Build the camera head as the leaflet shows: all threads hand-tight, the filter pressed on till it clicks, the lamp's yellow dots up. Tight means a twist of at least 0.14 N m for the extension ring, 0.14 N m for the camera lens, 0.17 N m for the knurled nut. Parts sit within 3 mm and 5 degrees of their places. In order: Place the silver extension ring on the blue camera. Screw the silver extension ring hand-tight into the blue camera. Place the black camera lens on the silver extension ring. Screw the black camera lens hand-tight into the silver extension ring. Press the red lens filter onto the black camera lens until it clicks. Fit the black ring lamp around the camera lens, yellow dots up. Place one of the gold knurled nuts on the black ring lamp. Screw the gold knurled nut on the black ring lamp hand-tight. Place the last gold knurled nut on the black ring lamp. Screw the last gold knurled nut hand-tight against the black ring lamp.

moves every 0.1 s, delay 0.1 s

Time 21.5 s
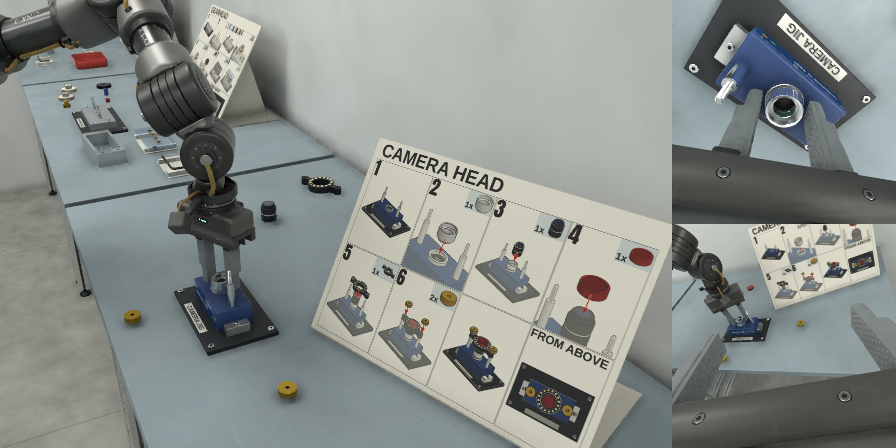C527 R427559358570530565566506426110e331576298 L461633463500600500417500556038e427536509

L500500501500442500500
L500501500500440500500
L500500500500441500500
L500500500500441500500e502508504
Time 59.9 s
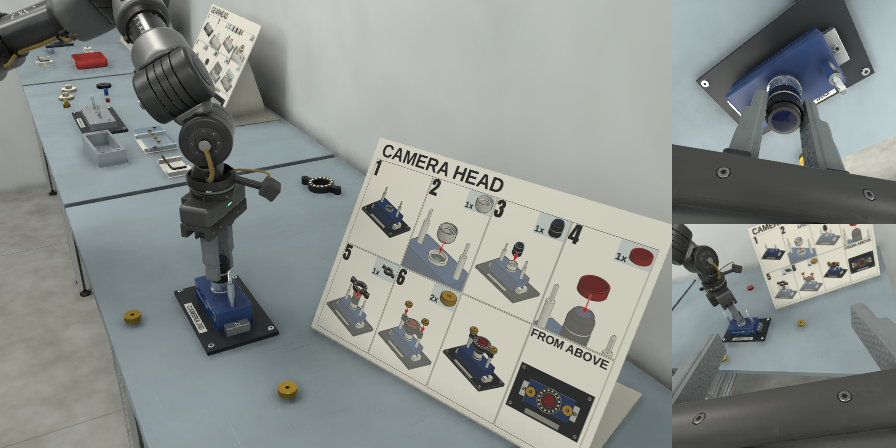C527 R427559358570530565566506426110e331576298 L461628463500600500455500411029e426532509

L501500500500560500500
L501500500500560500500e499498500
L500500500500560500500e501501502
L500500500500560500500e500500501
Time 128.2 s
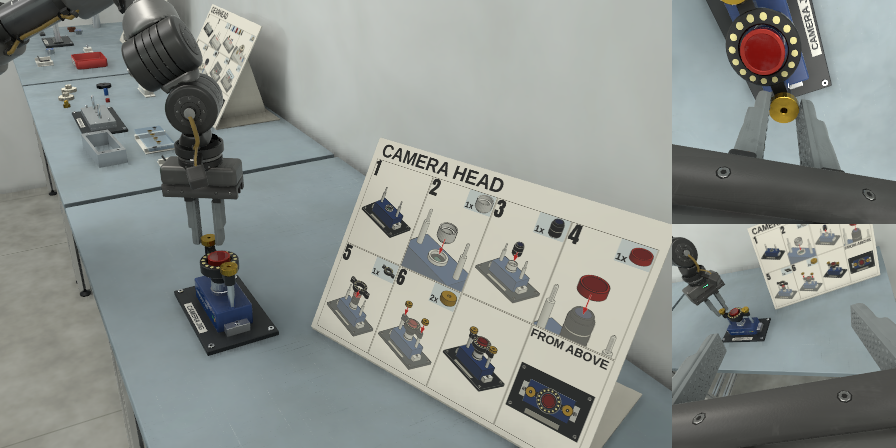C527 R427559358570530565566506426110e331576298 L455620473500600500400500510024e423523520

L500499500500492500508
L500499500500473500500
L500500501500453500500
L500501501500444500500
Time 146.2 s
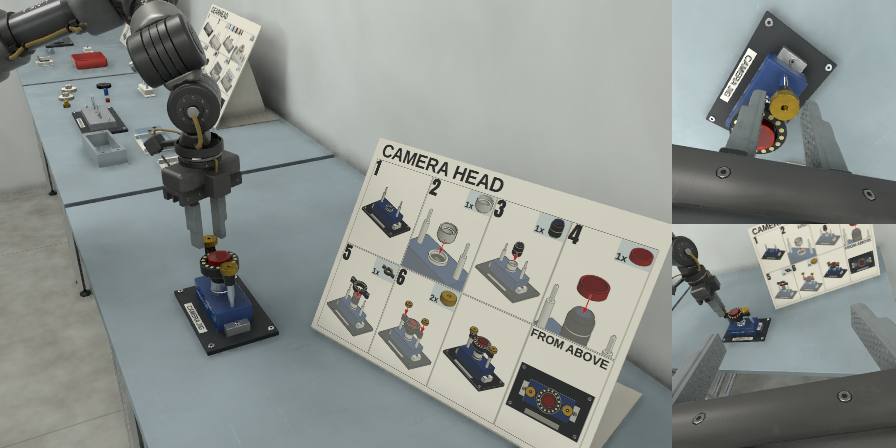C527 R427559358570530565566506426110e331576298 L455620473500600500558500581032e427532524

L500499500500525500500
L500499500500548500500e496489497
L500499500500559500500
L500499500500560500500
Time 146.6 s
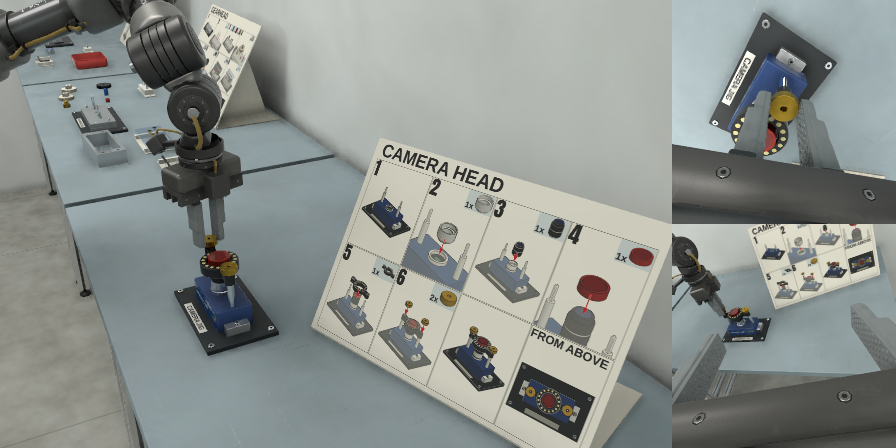C527 R427559358570530565566506426110e331576298 L455620473500600500577500564024e426531524

L500499500500559500500e494487494
L500499500500559500500
L500499500500560500500
L500499500500559500500e498495497
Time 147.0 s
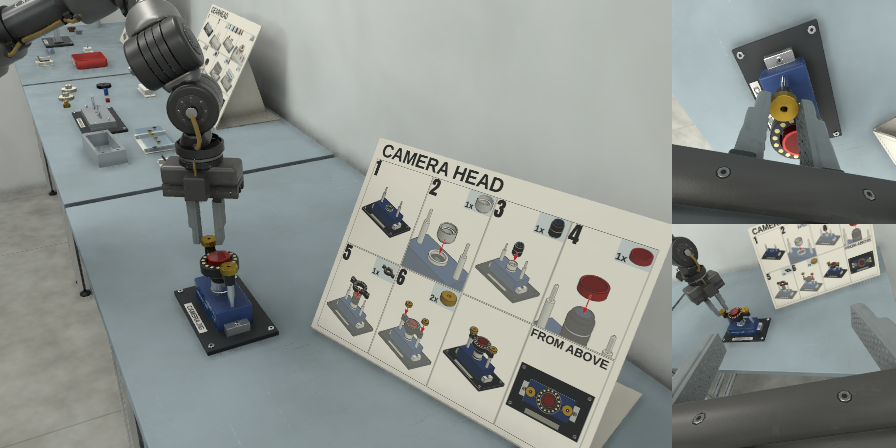C527 R427559358570530565566506426110e331576298 L455620473500600500598500481024e424526522

L500499500500559500500e500500500
L500499500500560500500
L500499500500559500500e500500500
L500499500500559500500
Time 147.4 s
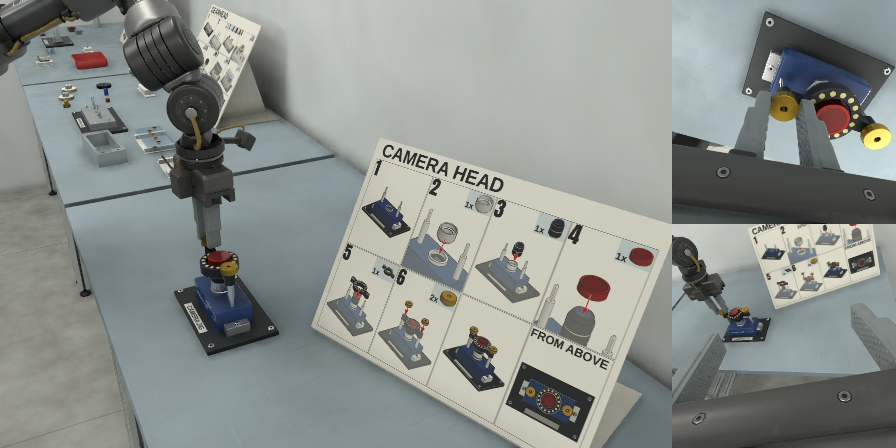C527 R427559358570530565566506426110e331576298 L455620473500600500548500412024e423524521

L500499500500559500500e500501501
L500499500500559499500
L500499500500559500500e500500501
L500499500500560500500
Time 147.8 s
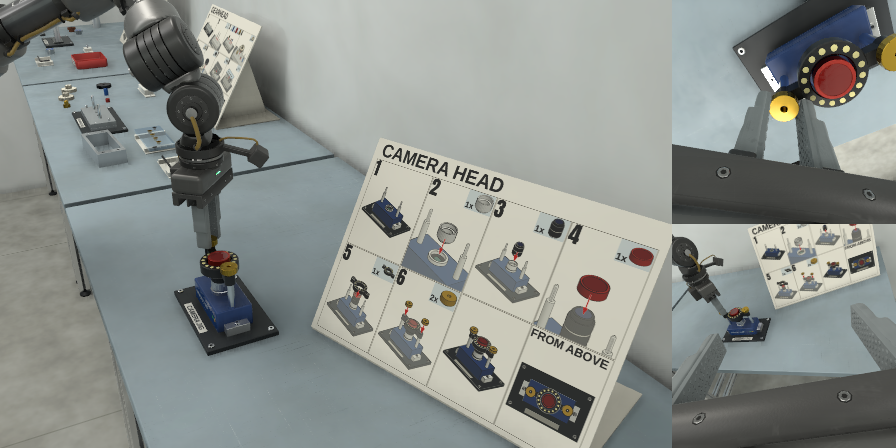C527 R427559358570530565566506426110e331576298 L456620473500600500464500407024e423524521

L500499500500560500500e500500502
L500499500500560500500e501502503
L500499500500560500500
L500499500499556500500e499498501
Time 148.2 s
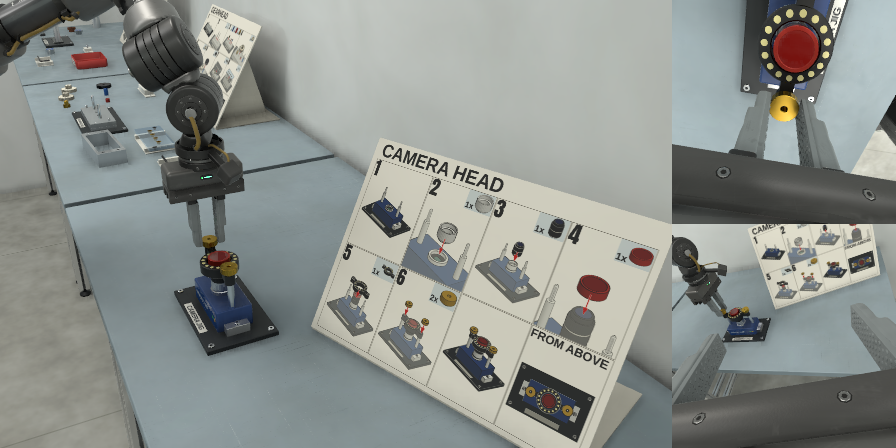C527 R427559358570530565566506426110e331576298 L455620473500600500405500468024e423524521

L500499500500535500500
hold
L500499500500502500500
hold
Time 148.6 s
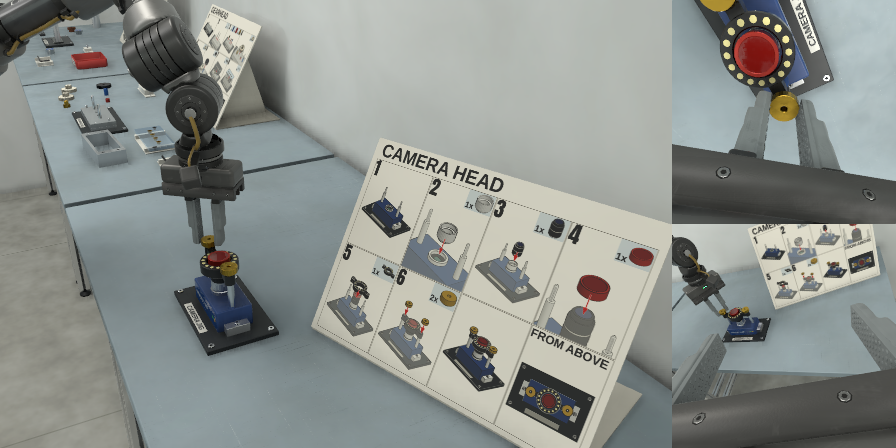C527 R427559358570530565566506426110e331576298 L455620473500600500402500521024e423524520

L500499500500500500514
L500499500500498500508
L500499500500492500500
L500499501500472500500
L499500501500452500500
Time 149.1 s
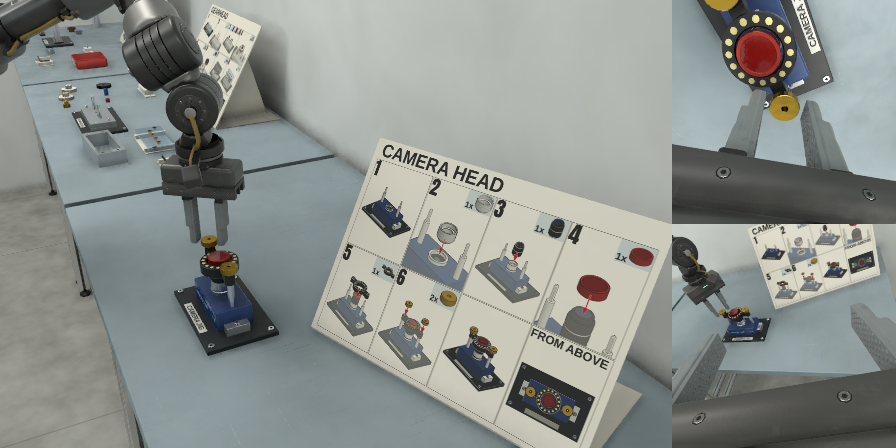C527 R427559358570530565566506426110e331576298 L456620473500600500401500517032e423524521

L500500500500443500500
L500500500500441500500
L500501500500440500500
L499500500500440500500
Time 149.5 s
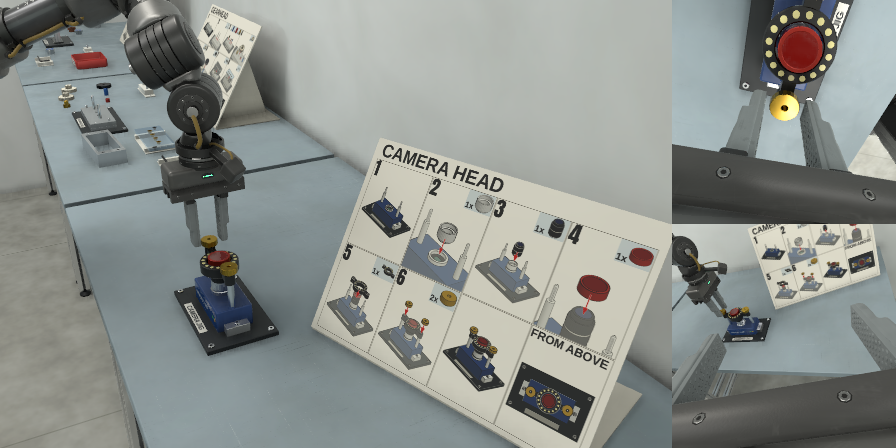C527 R427559358570530565566506426110e331576298 L456620473500600500418500443032e425529523

L500500501500440500500e502505502
L500500501500441500500e500500500
L499500500500441500500e500499499
L499500499500441500500e500500499
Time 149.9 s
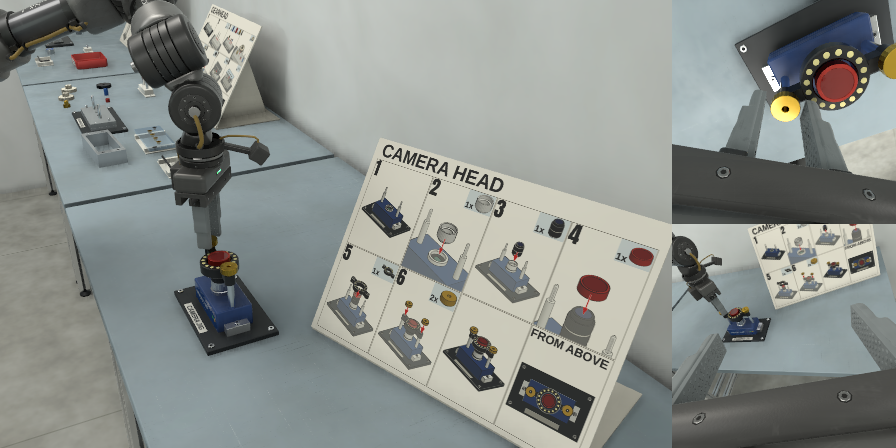C527 R427559358570530565566506426110e331576298 L456620473500600500492500400032e426532524

L500500500500440500500
L500500500500440500500e500500499
L500500501500441500500
L500499500500441500500e499497499
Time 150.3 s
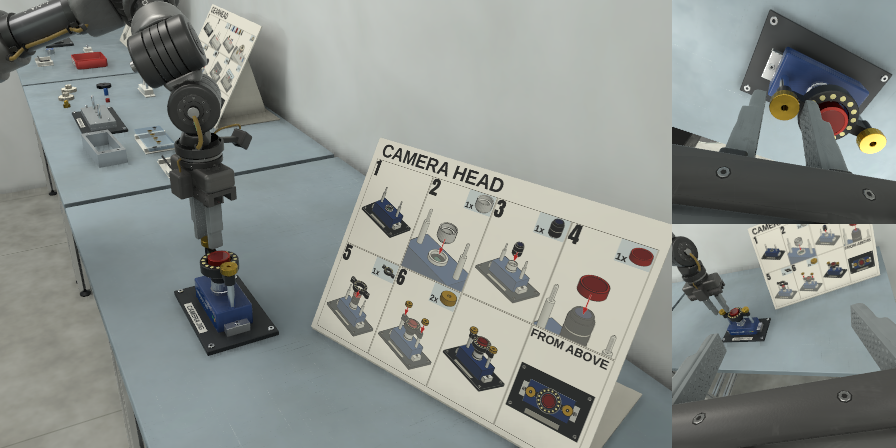C527 R427559358570530565566506426110e331576298 L455620473500600500571500430032e427532525

L500500500500441500500e500499499
L500499500500441500500e499497499
L500500501500441500500e500501500
L500500501500440500500e499498499
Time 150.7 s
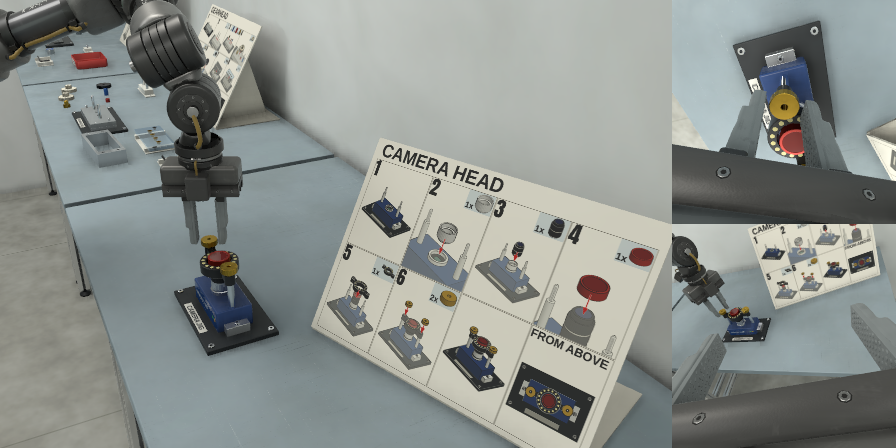C527 R427559357570530565566506426110e331576298 L455620473500600500600500510032e426532524

L500500500500440500500
L499500500500445500468e500499500
L500501500500467500500
L500499500500495500500
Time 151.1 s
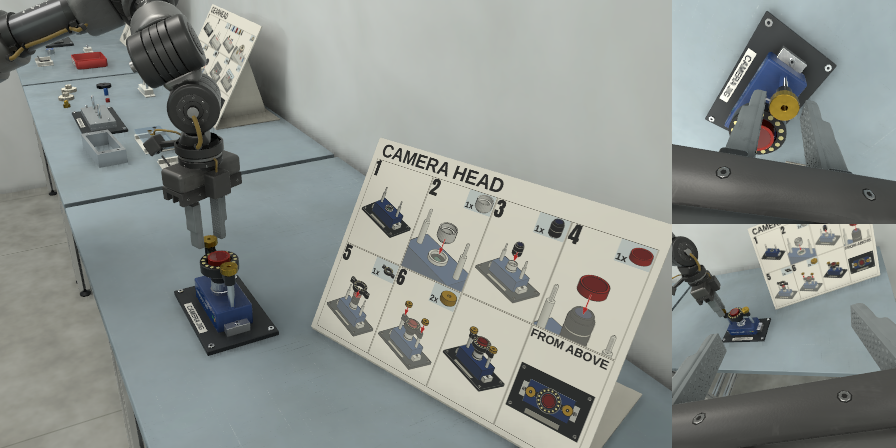C527 R427559358570530565566506426110e331576298 L455620473500600500558500581032e427532524

L500500500499525500500e497493498
L500500500499548500500
L500500500500558500500
L500500500501559500500e495488493
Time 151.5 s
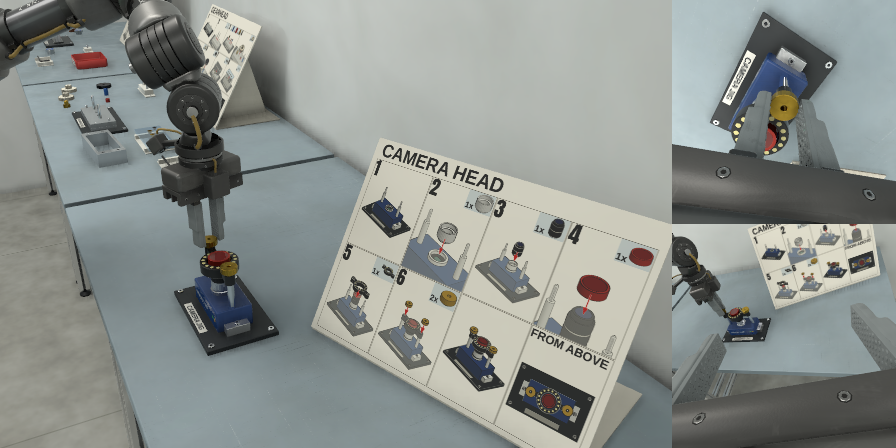C527 R427559358570530565566506426110e331576298 L455620473500600500578500563024e425529524

L500500500500559500500
L500500500500559500500
L500500500500559500500e497495497
L500500500500559500500e500500499
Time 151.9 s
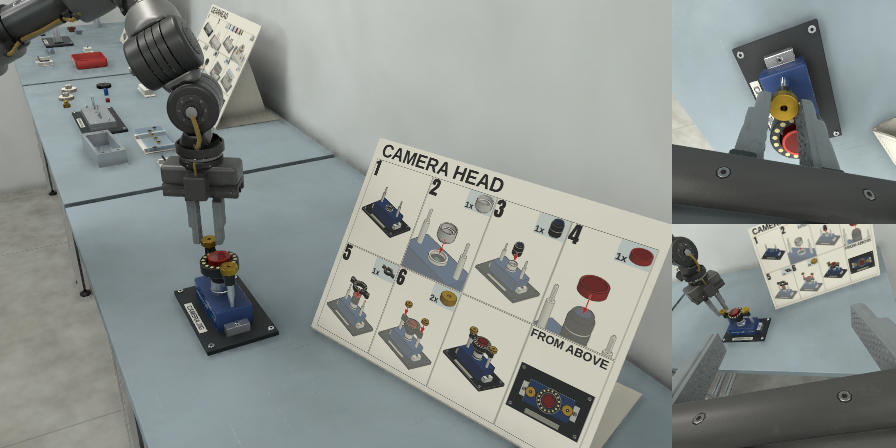C527 R427559358570530565566506426110e331576298 L455620473500600500598500481024e423525521

L500500500500559500500
L500500500500560500500e501501501
L500500500500559499500
L500500500500559500500e500500501
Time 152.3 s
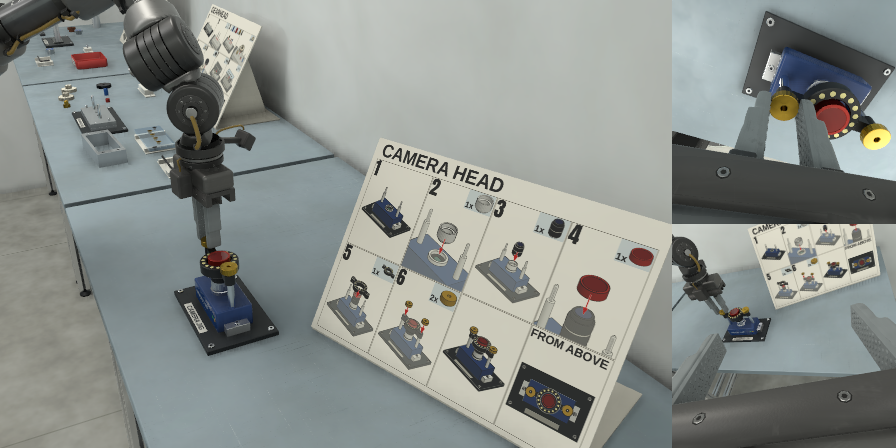C527 R427559358570530565566506426110e331576298 L455620473500600500548500412024e423524521

L500500500500560500500
L500500500500560500500e500501502
L500500500500559500500
L500500500500558500500e500501501
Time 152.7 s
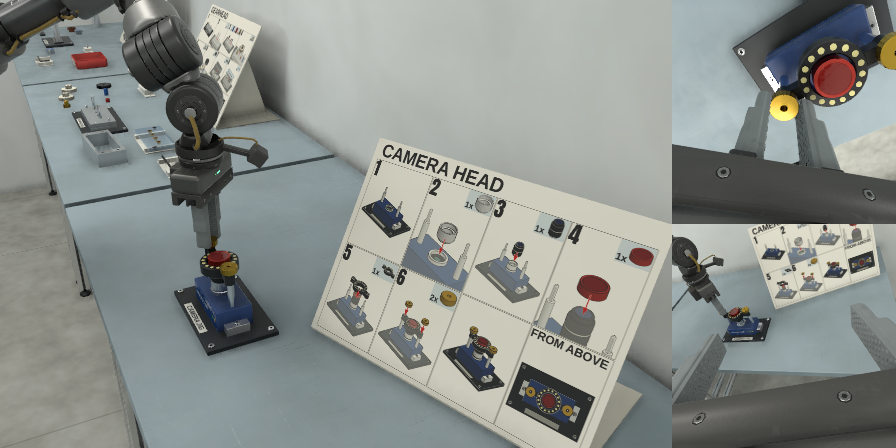C527 R427559358570530565566506426110e331576298 L455620473500600500463500407024e423524521

L500500500500559500500e501502502
L500500500500559500500e500500502
L500500500500560500500e501501502
L500500501500556500500
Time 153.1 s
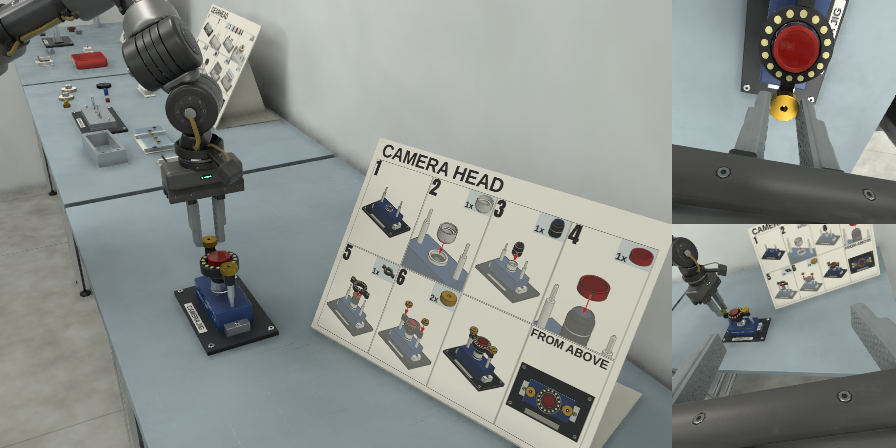C527 R427559358570530565566506426110e331576298 L456620473500600500405500468024e423524521

L500500501500536501500
L500500501500514500500
hold
hold
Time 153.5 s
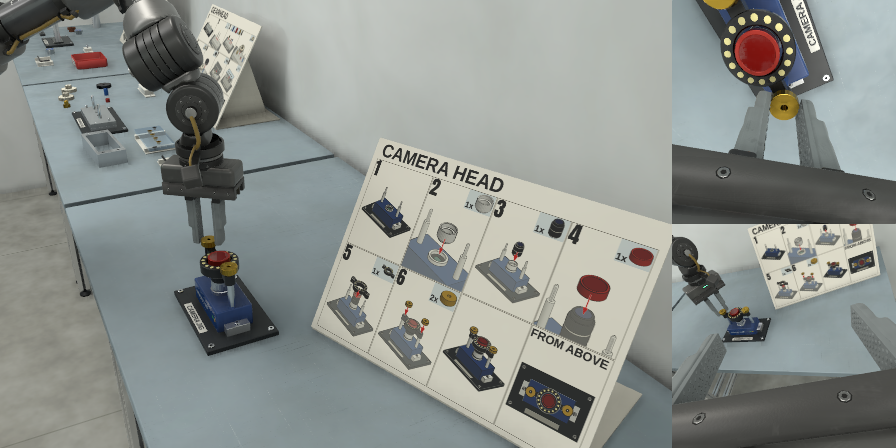C527 R427559358570530565566506426110e331576298 L455620473500600500402500520024e423524521

L500500500500512500500e501502501
L500500500500521500500e502505503
L500500500500516500500
L500500500500506500500
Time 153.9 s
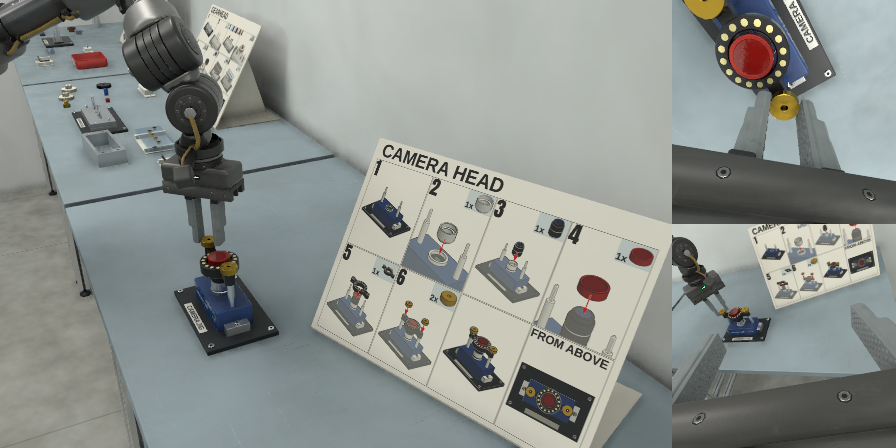C527 R427559358570530565566506426110e331576298 L456620473500600500406500535024e423524521

hold
hold
L500500500500511500500
L500500500500521500500
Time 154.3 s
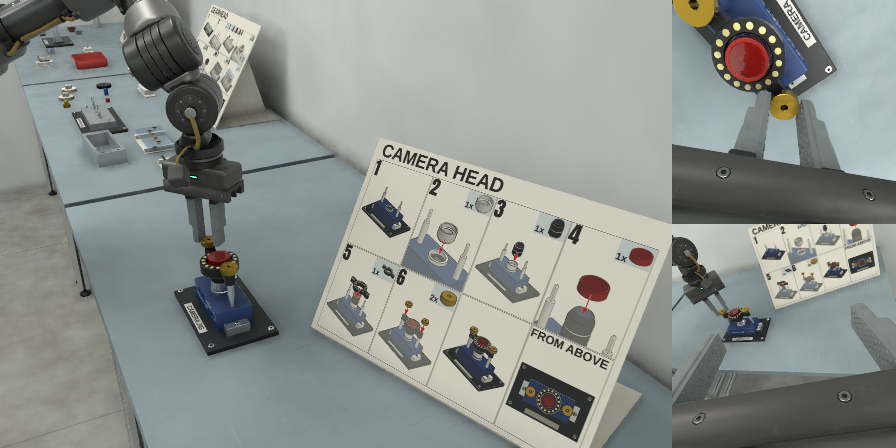C527 R427559358570530565566506426110e331576298 L456620473500600500408500540024e423525521

L500500500500517500500
hold
hold
L500500500500511500500
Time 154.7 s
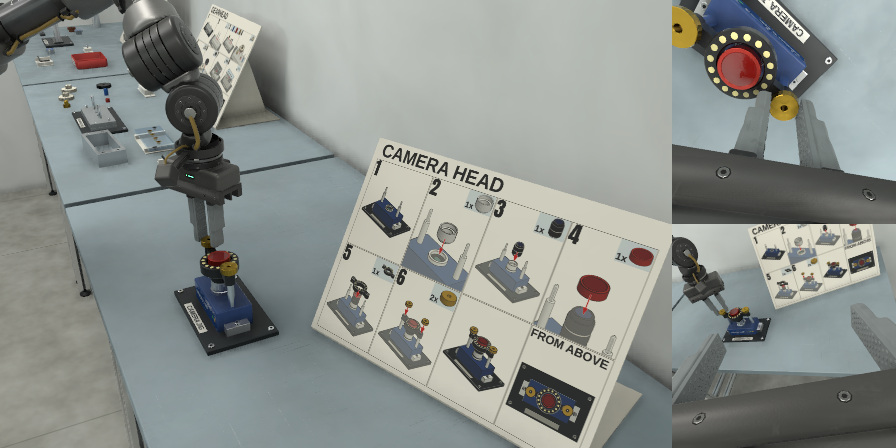C527 R427559358570530565566506426110e331576298 L455620473500600500418500558024e423524521

L500500500500520500500
L500500500500516500500
hold
hold
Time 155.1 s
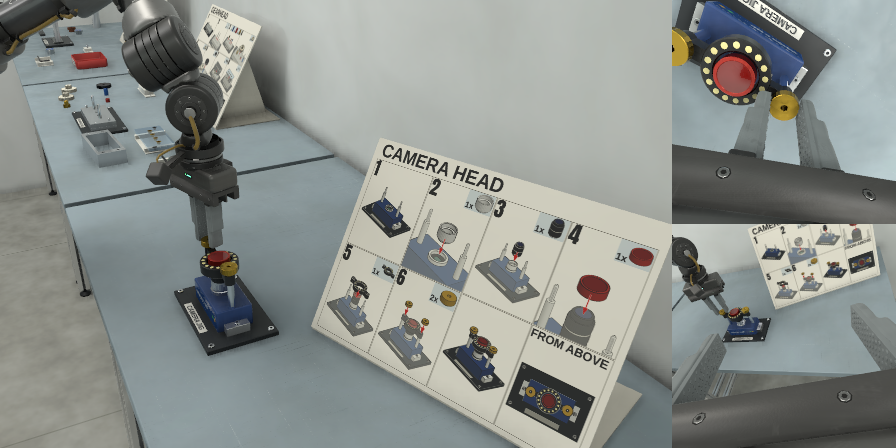C527 R427559358570530565566506426110e331576298 L456620473500600500430500572024e422523520

hold
L500500500500500500514
L500500500500500500508
hold
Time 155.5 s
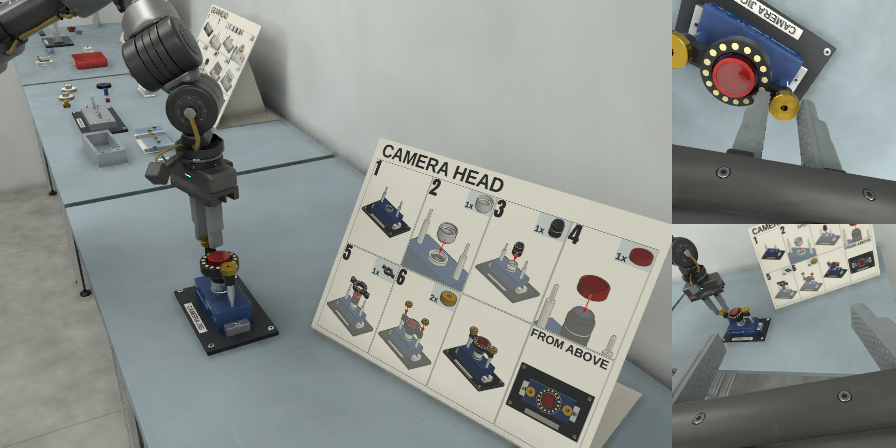C527 R427559358570530565566506426110e331576298 L456620473500600500431500572033e422523520

hold
hold
hold
L500498500500496500500
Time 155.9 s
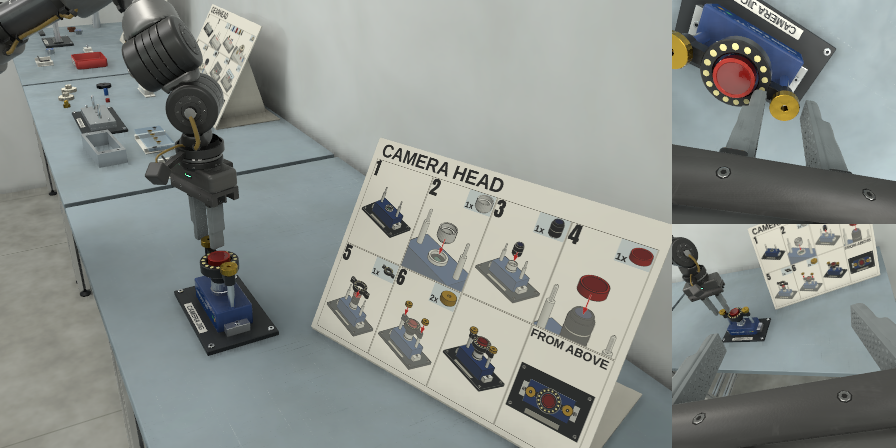C527 R427559358570530565566506426110e331576298 L456620473500600500431500572032e422523520

L500495500500488500500
L499489501499478500500
L499482501499469499500
L499478500497463497528
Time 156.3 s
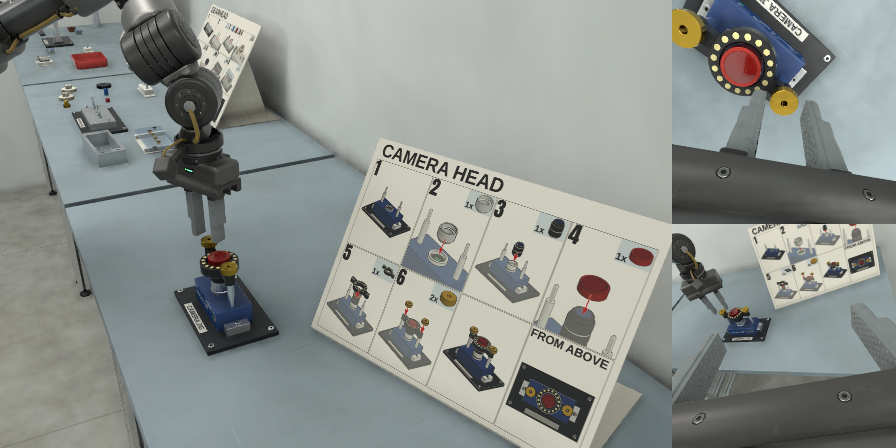C527 R427559357570530565566506426110e331576298 L455617473500600499416501555032e422522521

L498477500492459494500
L497479501488458490500
L497480502486458487500
L497480502484459487500
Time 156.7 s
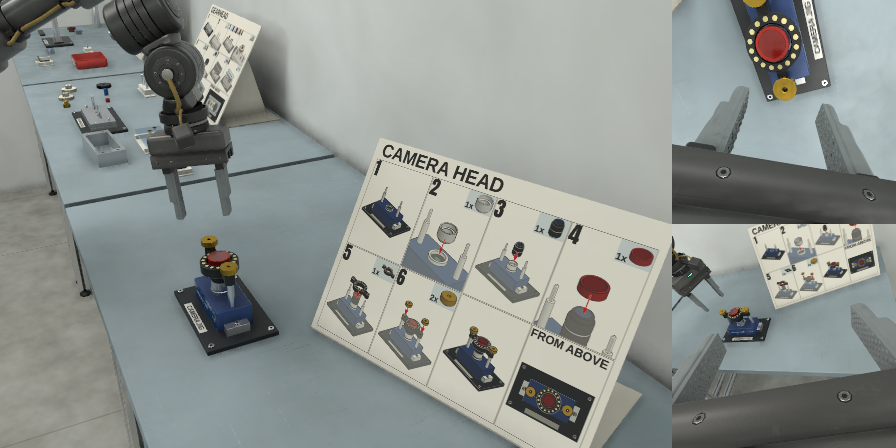C527 R427559357570530565567506426110e331576298 L455607473514599490401514497060e420520532

L497481501482460488500e491495527
L496482500480462489500e491495523
L496482501477463489500e491496519
L496484502477466491500e493496514
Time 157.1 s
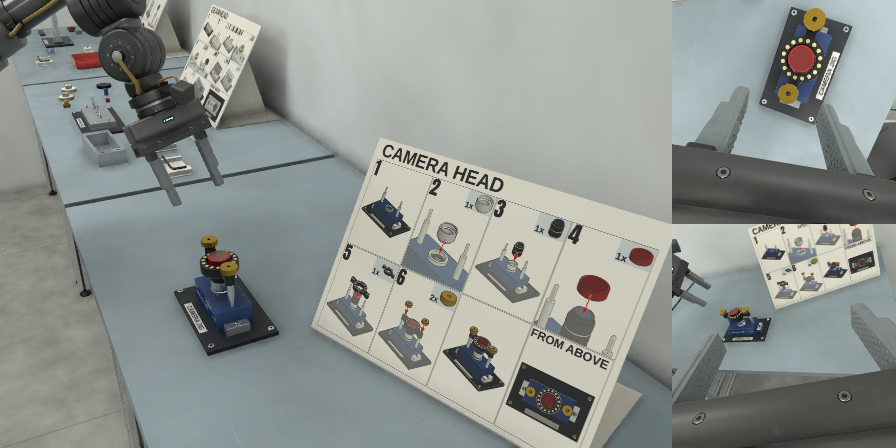C527 R427559357570530565566506426110e331576298 L453599473540589480424521439060e417518544

L497486502478470492500e495495508
L498489501482477494500e496494501
L498492501486483495500
L499495501491489497500
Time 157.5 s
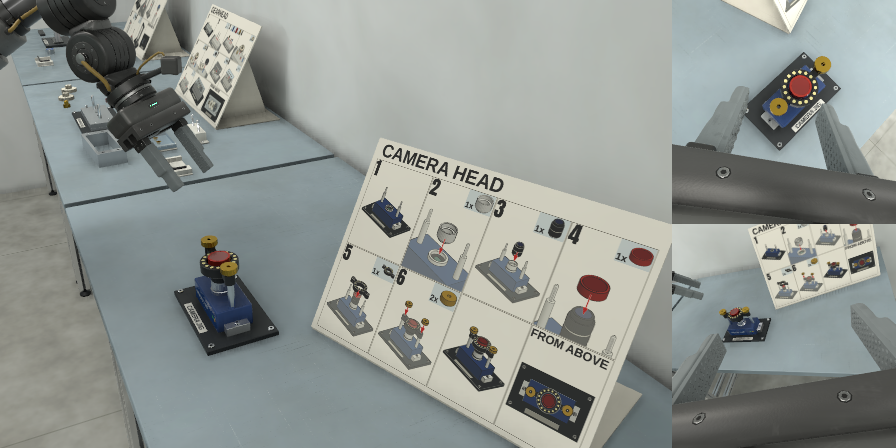C527 R427559358570530565566506426110e331576298 L452594474559577475456504410060e414516548

hold
hold
hold
hold
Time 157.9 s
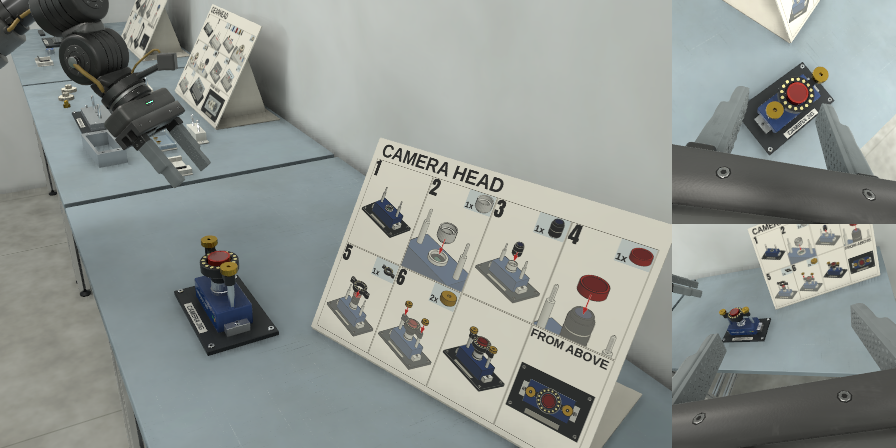C527 R427559358570530565566506426110e331576298 L452593475562574475462500407060e414515547

hold
hold
hold
hold
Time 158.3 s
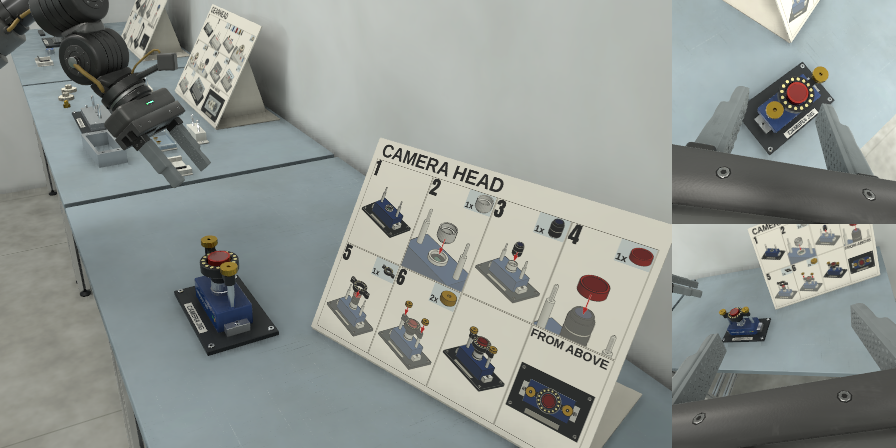C527 R427559358570530565566506426110e331576298 L452593474562574475462500407060e414515547

hold
hold
hold
hold
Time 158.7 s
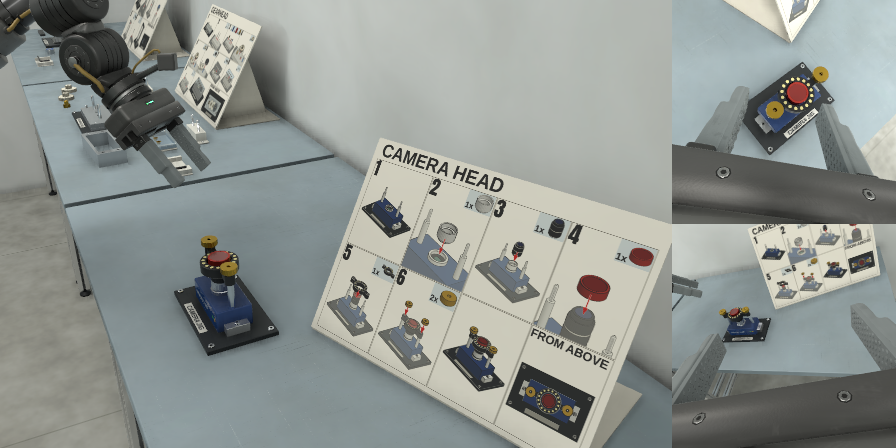C527 R427559358570530565566506426110e331576298 L452593475562574475462500407060e414515547

done
